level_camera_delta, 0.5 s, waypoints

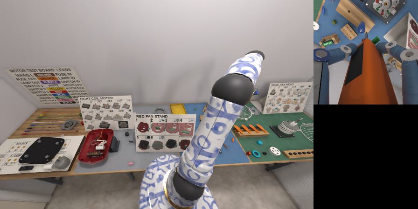R 429 440 474, 0 100 1, -99 1 -17, 41, tips 0 -25 146, 25 14 146, -28 16 146. Base. Head -15 45. Camera 1613, 0 71 71, 100 0 0

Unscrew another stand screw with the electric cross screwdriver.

R382459467499511501485t500518492i473489487m527485487 B500500500 E501500
